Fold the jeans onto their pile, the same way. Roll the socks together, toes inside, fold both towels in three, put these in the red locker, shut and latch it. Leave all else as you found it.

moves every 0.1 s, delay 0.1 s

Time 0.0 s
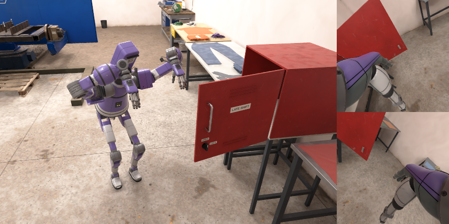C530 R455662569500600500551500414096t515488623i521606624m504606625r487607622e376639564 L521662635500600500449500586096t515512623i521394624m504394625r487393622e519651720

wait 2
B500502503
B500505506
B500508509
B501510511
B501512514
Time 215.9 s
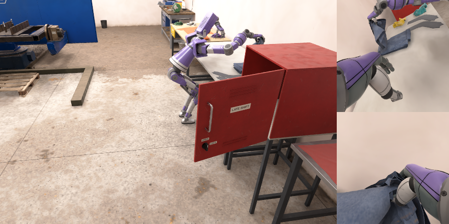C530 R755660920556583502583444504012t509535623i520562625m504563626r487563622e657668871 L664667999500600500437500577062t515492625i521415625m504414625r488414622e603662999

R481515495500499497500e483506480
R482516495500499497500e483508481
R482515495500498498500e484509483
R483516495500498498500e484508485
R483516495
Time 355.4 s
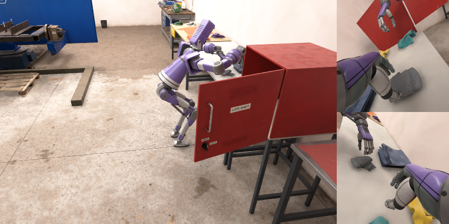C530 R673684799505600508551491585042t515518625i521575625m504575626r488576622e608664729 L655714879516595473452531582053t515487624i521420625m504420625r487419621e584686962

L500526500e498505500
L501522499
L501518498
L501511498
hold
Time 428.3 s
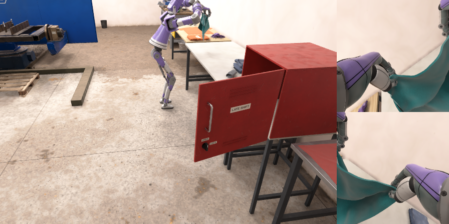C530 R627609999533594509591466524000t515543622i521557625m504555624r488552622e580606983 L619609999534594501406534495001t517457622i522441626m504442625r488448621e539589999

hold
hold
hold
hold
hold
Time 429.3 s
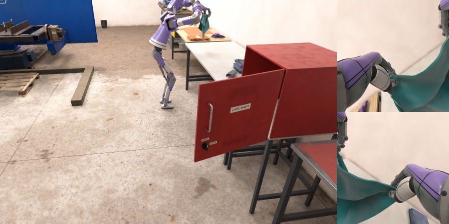C530 R627609999533594509591466524000t515543622i521557625m504555624r488552622e580606983 L619609999534594501406534495001t517457622i522441626m504442625r488448621e539589999

hold
hold
hold
hold
hold
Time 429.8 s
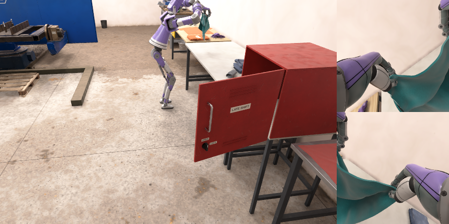C530 R627609999533594509591466524000t515543622i521557625m504555624r488552622e580606983 L619609999534594501406534495001t517457622i522441626m504442625r488448621e539589999

hold
hold
hold
hold
hold
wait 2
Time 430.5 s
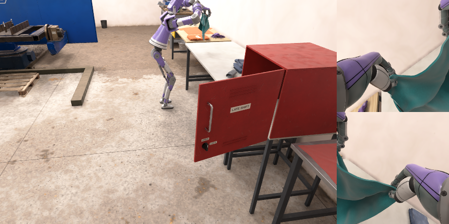C530 R627609999533594509591466524000t515543622i521557625m504555624r488552622e580606983 L619609999534594501406534495001t517457622i522441626m504442625r488448621e539589999

hold
R501500499500504501500 L497505497498498500500
R502500497501508502500 L493510495495496501500
R503500495502511502500 L491515492492495501500
R504499494502514503500 L490518489490494501500
R504499493501516503500 L490520487489493501500e502502500
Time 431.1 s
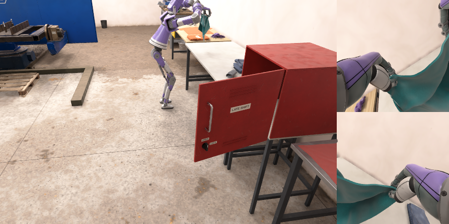C530 R628610999531595507594468511000t515543622i521557625m504555624r488552622e581604986 L616614999534594495406533487001t517457622i522441626m504442625r488448621e540590999

R504499494501515503500 L490520486490493501500
R504500494502515504500e500487510 L491520485490493501500
R505500493502515504500e497483507 L493521484489493502500
R505499493501515503500e496482507 L494522483489493502500
R504499493501515503500e496482508 L494522481490493501500
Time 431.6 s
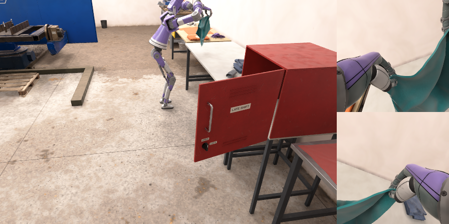C530 R630609999526597502595475483000t515543622i521557625m504555624r488552622e581597991 L611625999533592481409526468001t516457622i522441626m504442625r488448621e544592999

R504501493502515504500e496484507 L494523479490494501500
R504499493502515503500e496484508 L495521478489494501500
R504500493501515503500e496485509 L498522478489493502500
R505500494502516504500e496485511 L500521477489493501500
R505499494502515504500e496485511 L502519476490493501500
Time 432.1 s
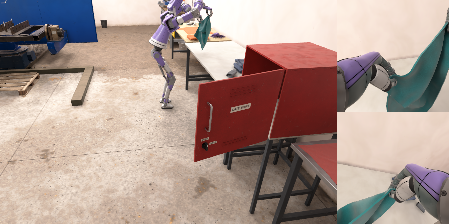C530 R632610999520598498588481457000t515543622i521557625m504555624r488552622e579589995 L609637999534588468413516453001t516457622i522441626m504442625r488448621e553596999

R504499493502515503500e495485510 L504519476490493501500
R504499493501515503500e495486511 L506518476489493501500
R505501493501515504500e496488512 L506519476489493501500
R504499493502515503500e496487513 L507517475489493501500
R504499493502515503500e496488513 L508516475490493501500
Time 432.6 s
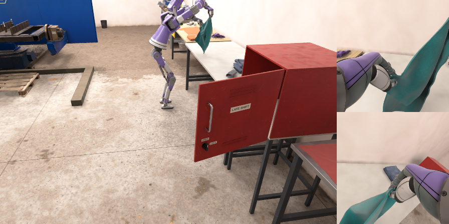C530 R634609999512599497573489433000t515543622i521557625m504556624r488552622e577582999 L612646999538581456420504440001t516458622i522441626m504442625r488448621e564602999

R504500493502515504500e497490514 L508514475490493501500
R504499493502515504500e497491514 L508512476489493501500
R505500493502516503500e497491515 L510512476489493501500
R505500493501515503500e498493516 L511511477489494501500e513523481
R504499493501515503500e500497515 L512510477489494501500e513531482
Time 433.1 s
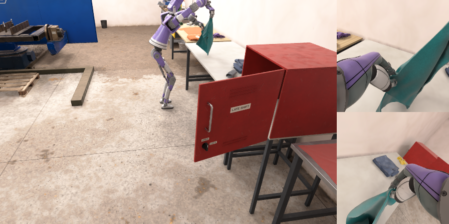C530 R636609999505600498552496415000t514543622i521556625m504556624r488552622e575577999 L617653999542573446429490431001t515458622i522441626m504442625r488448621e572610999

R504499493502515503500e502499515 L513510479490493501500e511533482
R504499494501512503500e501498513 L512506482492494500500e508526484
R503500495500508502500e500497510 L508504487494496500500e505518489
R501500498500505501500e499499506 L504503493496498500500
hold
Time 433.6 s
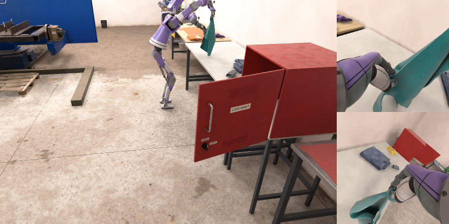C530 R638609999500600500533500406000t514543622i521556625m504556624r488552622e576576999 L623657999547565440436478426001t515458622i522441626m504442625r488448621e575622999

hold
L500499500
hold
hold
hold
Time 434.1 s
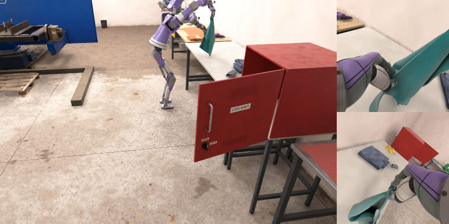C530 R637609999500600500532500405000t514543622i521556625m504556624r488552622e576576999 L623657999547564440436478426001t515458622i522441626m504442625r488448621e575622999

hold
hold
hold
hold
hold
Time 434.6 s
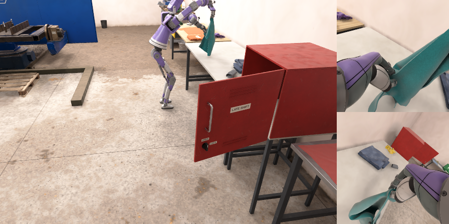C530 R637609999500600499532500405000t514543622i521556625m504556624r488552622e576576999 L623657999547564440436478426001t515458622i522441626m504442625r488448621e575622999

hold
hold
hold
hold
hold
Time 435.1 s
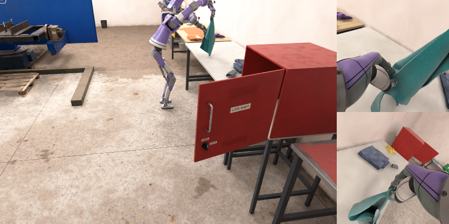C530 R637609999500600499532500405000t514543622i521556625m504556624r488552622e576576999 L623657999547564440436478426001t515458622i522441626m504442625r488448621e575622999

hold
hold
hold
hold
hold
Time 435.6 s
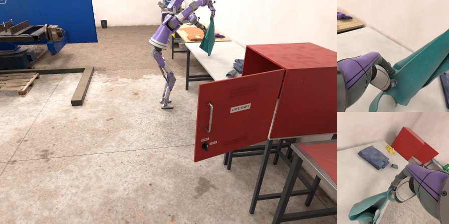C530 R637609999500600500532500405000t514543622i521556625m504556624r488552622e576576999 L623657999547564440436478426001t515458622i522441626m504442625r488448621e575622999

hold
hold
hold
hold
hold
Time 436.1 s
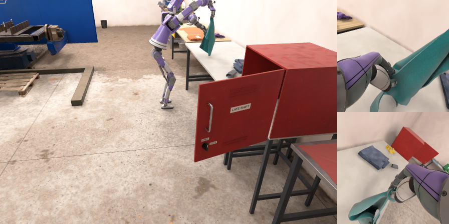C530 R637609999500600500532500405000t514543622i521556625m504556624r488552622e576576999 L623657999547564440436478426001t515458622i522441626m504442625r488448621e575622999

hold
hold
hold
hold
hold
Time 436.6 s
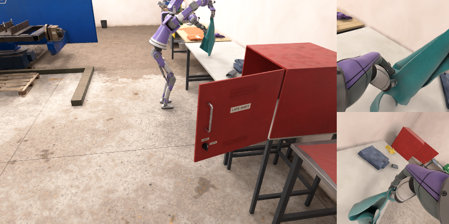C530 R637609999500600500532500405000t514543622i521556625m504556624r488552622e576576999 L623657999547564440436478426001t515458622i522441626m504442625r488448621e575622999

hold
hold
hold
hold
hold
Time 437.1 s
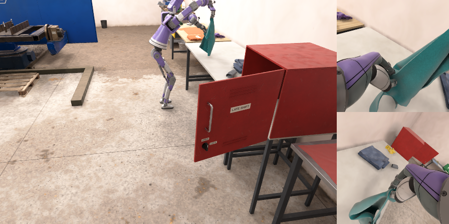C530 R637609999500600500532500405000t514543622i521556625m504556624r488552622e576576999 L623657999547564440436478426001t515458622i522441626m504442625r488448621e575622999

hold
hold
hold
hold
hold
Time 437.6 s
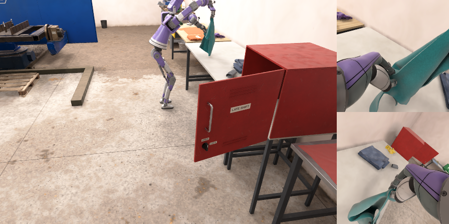C530 R637609999500600500532500405000t514543622i521556625m504556624r488552622e576576999 L623657999547564440436478426001t515458622i522441626m504442625r488448621e575622999

hold
hold
hold
hold
hold
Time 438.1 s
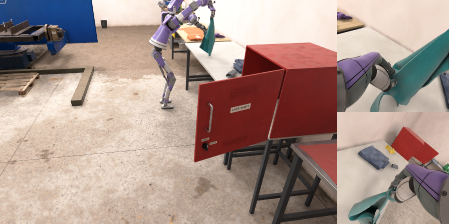C530 R637609999500600500532500405000t514543622i521556625m504556624r488552622e576576999 L623657999547564440436478426001t515458622i522441626m504442625r488448621e575622999

hold
hold
hold
hold
hold
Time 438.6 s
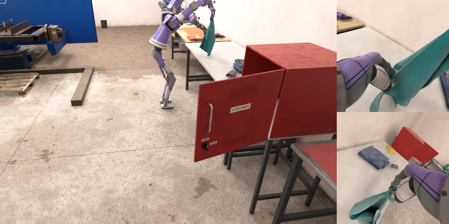C530 R637609999500600499532500405000t514543622i521556625m504556624r488552622e576576999 L623657999547564440436478426001t515458622i522441626m504442625r488448621e575622999

hold
hold
hold
hold
hold
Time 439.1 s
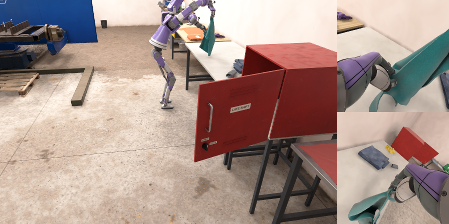C530 R637609999500600499532500405000t514543622i521556625m504556624r488552622e576576999 L623657999547564440436478426001t515458622i522441626m504442625r488448621e575622999

hold
hold
hold
hold
hold
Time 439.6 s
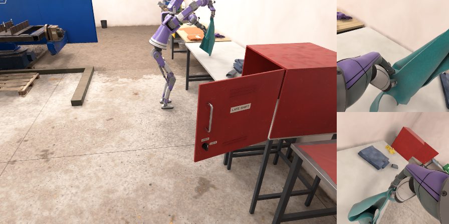C530 R637609999500600499532500405000t514543622i521556625m504556624r488552622e576576999 L623657999547564440436478426001t515458622i522441626m504442625r488448621e575622999

hold
hold
hold
hold
hold
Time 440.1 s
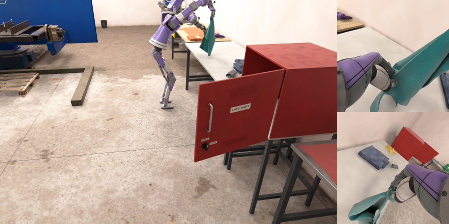C530 R637609999500600500532500405000t514543622i521556625m504556624r488552622e576576999 L623657999547564440436478426001t515458622i522441626m504442625r488448621e575622999

hold
Lt502487496m500506498
Lt501490497i499512496m500505498
Lt501491497i499511496m500504498
Lt501496498i499508497m500503498r500497501
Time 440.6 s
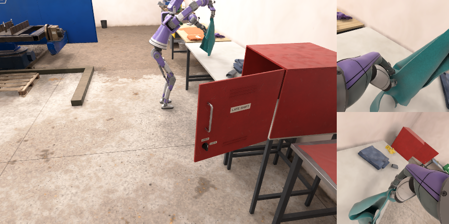C530 R637609999500600499532500405000t514543622i521556625m504556624r488552622e576576999 L623657999547564440436478426001t515458622i522441626m504442626r488448621e575622999

Lt500504501i499502499m500500499r500493501
Lt500508502i499499500m500498500r500492500
Lt500508502
Lt500506501r500497500
Lt500504500i500497499m500497500r500497500
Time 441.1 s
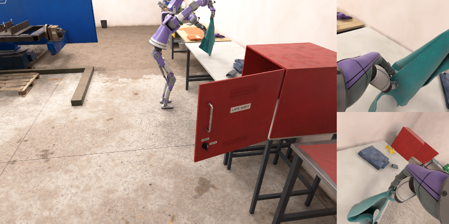C530 R637609999500600500532500405000t514543622i521556625m504556624r488552622e576576999 L623657999547564440436478426012t515467624i521440626m504440625r488440621e575622999

Lt500503500i500496500m500497500r500497500
Li500497500r500497500
hold
Lt500503500i500497500m500497500r500497500
Lt500503500m500497500r500497500
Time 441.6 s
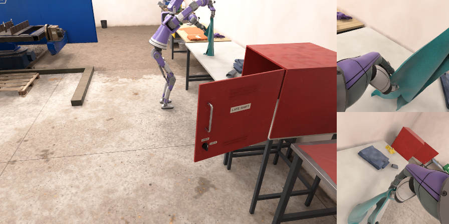C530 R637609999500600500532500405000t514543622i521556625m504556624r488552622e576576999 L623657999547564440436478426019t515470624i521436625m504436625r487436622e575622999

Lt500503500
Lm500499500
Lt500503500i500497500m500497500r500497500
Lt500503500m500497500
hold
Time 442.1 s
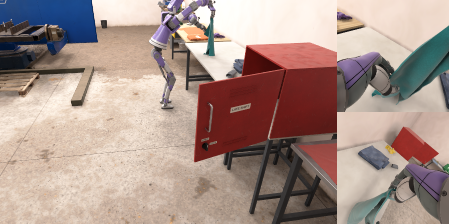C530 R637609999500600500532500405000t514543622i521556625m504556624r488552622e576576999 L623657999547564440436478426027t515474624i521432625m504432625r487431622e575622999

Lm500499500
Lt500503500i500497500m500497500r500497500
Lt500503500m500497500
Li500497500
Lm500499500r500499500
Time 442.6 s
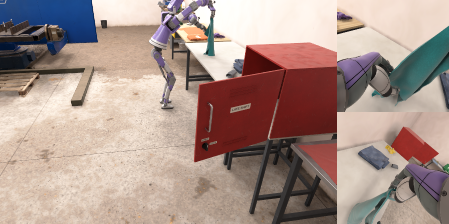C530 R637609999500600500532500405000t514543622i521556625m504556624r488552622e576576999 L623657999547564440436478426034t515478624i521428625m504429625r487428622e575622999

Lt500503500i500497500m500497500r500497500
Lt501504500i500497500m500497500r500497500
Lm500497500
Lr500499500
hold
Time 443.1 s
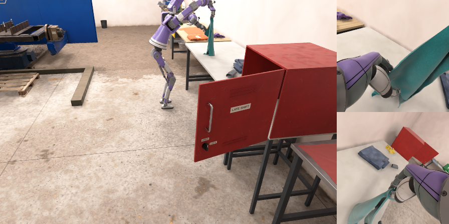C530 R637609999500600500532500405000t514543622i521556625m504556624r488552622e576576999 L623657999547564440436478426042t515481624i521425626m504425625r487425622e575622999

hold
hold
hold
hold
hold
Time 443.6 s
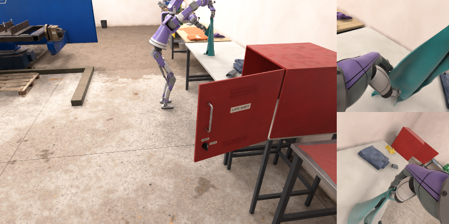C530 R637609999500600500532500405000t514543622i521556625m504556624r488552622e576576999 L623657999547564440436478426042t515481624i521425626m504425625r487425622e575622999

hold
hold
hold
hold
hold
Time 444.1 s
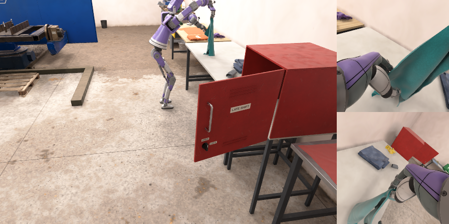C530 R637609999500600500532500405000t514543622i521556625m504556624r488552622e576576999 L623657999547564440436478426042t515481624i521425626m504425625r487425622e575622999

hold
hold
hold
hold
hold
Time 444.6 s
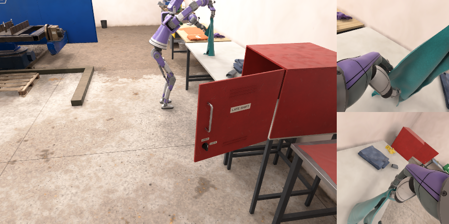C530 R637609999500600500532500405000t514543622i521556625m504556624r488552622e576576999 L623657999547564440436478426042t515481624i521425626m504425625r487425622e575622999

hold
hold
hold
hold
hold
hold
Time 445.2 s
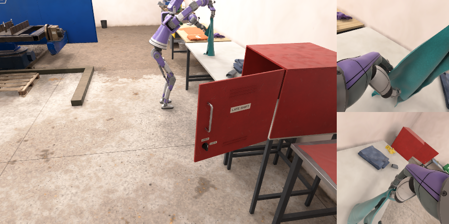C530 R637609999500600500532500405000t514543622i521556625m504556624r488552622e576576999 L623657999547564440436478426042t515481624i521425626m504425625r487425622e575622999

hold
hold
hold
hold
hold
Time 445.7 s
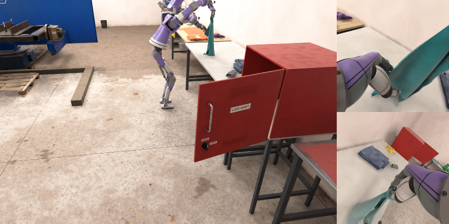C530 R637609999500600500532500405000t514543622i521556625m504556624r488552622e576576999 L623657999547564440436478426042t515481624i521425626m504425625r487425622e575622999

hold
hold
hold
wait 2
L500502501t500499500i500501500m500501500r500504500
L499505503t500494499i500504499m500502499r500506500e499510504
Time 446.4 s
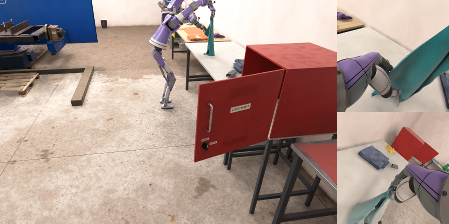C530 R637609999500600500532500405000t514543622i521556625m504556624r488552622e576576999 L623657999547564440436478426042t515481624i521425626m504425625r487425622e575622999

L499506504t500498500i500503500m500502500r500502500e499515504
L499506504t500496500i500505500m500505500r500503500e499514503
L499506504e499513503
L499505503t500497500i500503500m500505500e499512503
L500504502m500501500r500504500
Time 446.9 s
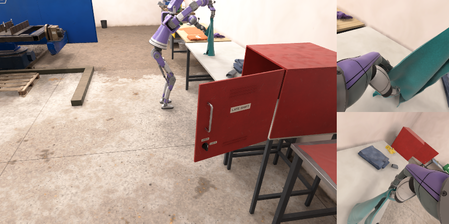C530 R637609999500600500532500405000t514543622i521556625m504556624r488552622e576576999 L622660999547564440436478426031t516476624i521431625m504430625r487431622e575630999

Lt500491498i500505499m500502499r500505500
Lt500501500i500501500m501500500r500501500
Lt500496500i500503500m500502500r500503500
Lt499502501i500500501r500499500
Lt500499500i500501500m500501500r500503500
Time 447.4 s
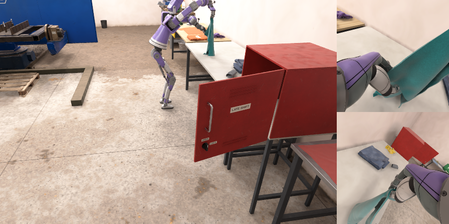C530 R637609999500600500532500405000t514543622i521556625m504556624r488552622e576576999 L622661999547564440436478426024t515472624i521434625m504433625r487435622e575630999

Lt501491498i500506498m500503499r500504500
Lt500497501i500503500m500504501r500502500
Lt500502501i500499501m500499501r500501500
Lt500498500i500502500m500501500r500503500
Lt499500500i500501500m500502500r500499500
Lt500495499i500503499m500503499r500503500
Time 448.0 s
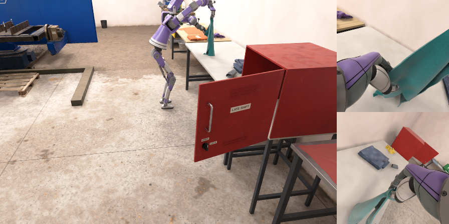C530 R637609999500600500532500405000t514543622i521556625m504556624r488552622e576576999 L622661999547564440436478426016t516468624i521438625m504435625r487439622e575630999

Lt500500501i500501500m500502500r500501500
Lt500498500r500504500
Lt501491497i500505499m500503499
Lt500499500i500499500m500501500r500500499
Lt500494498i500503499m500502499r500501500
Lt499504502i500499501m500501501
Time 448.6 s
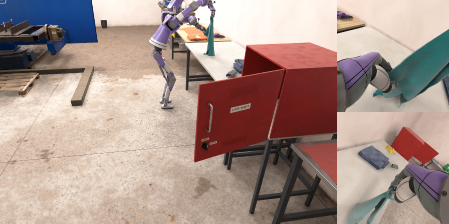C530 R637609999500600500532500405000t514543622i521556625m504556624r488552622e576576999 L622661999547564440436478426006t516461623i521442624m504440624r487442622e575630999

Lt500501500i500499500m500500501
Lt501494498i500503499m500502499r500502500
Lt502483494i500509497m500505498r500502500
Lt499503501i500499501m500502500r500499500
Lt499502501m500499501r500501500
Lt500493498i500504499m500502500
Lt502484494i500510496m500505498r500502500
Lt502483493i499510496m500506498r500502500
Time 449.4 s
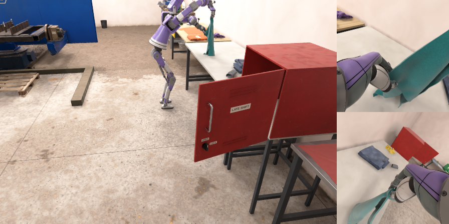C530 R637609999500600500532500405000t514543622i521556625m504556624r488552622e576576999 L622661999547564440436478426002t515460623i521443625m504443625r487445622e575630999

Li499510496
hold
hold
hold
Lt502483493
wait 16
R499499501500496499500 L496496506503501499500
R497498503499492498500 L491493512506503499500
R494495505498489496500 L486488518508505499500
R493495506498486496500 L484486521510506498500
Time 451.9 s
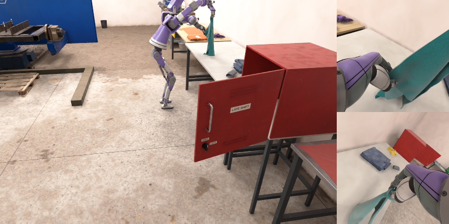C530 R637609999502600499539498408000t514543622i521556625m504556624r488552622e574575999 L620659999546567442434482427001t515459623i521443625m503443625r487447622e574627999

R494494507498485496500 L485484523511506498500e492480519
R494495506498485496500 L486483523511506499500e491479519
R494495506498486495500 L488482523511506499500e490480519
R494496506498485496500 L488482523511506499500e488480521
R494494506498485496500 L489480524511506498500
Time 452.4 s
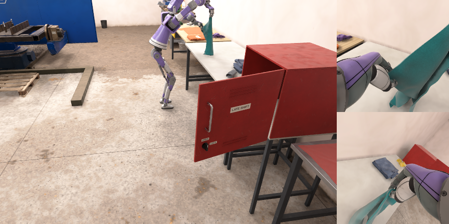C530 R634606999511599496562490422000t514543622i521557625m504556624r488552622e570573999 L612650999542576451426499433001t516459623i521443625m503443625r487447622e569617999

R493494506498485496500 L490477525512506498500
R493496506498486496500e492497488 L491478524511506499500
R494495506498486496500 L491476524511506499500
R494495506498485496500e496503485 L492475525511507499500
R493495506498485496500e501509484 L494474524511507498500
